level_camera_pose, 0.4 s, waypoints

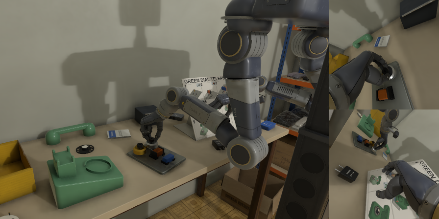R 265 376 975, -34 93 12, -92 -30 -23, 63, tips 14 7 125, 24 85 125, 6 86 126, -9 40 66, -21 39 59. L -30 435 843, 1 100 -1, 86 -2 -50, 17, tips 16 -31 124, 24 -63 125, 6 -64 124, -10 -40 62, -21 -39 56. Base. Camera 489, 2 34 94, 100 -5 0
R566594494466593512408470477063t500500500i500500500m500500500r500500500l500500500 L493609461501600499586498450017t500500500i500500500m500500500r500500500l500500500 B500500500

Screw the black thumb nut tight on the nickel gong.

R566594494466593512407470477063i500501500l501501500 L492609461500600499530499405002t500490497i499506499m500506499r500500496l500499497
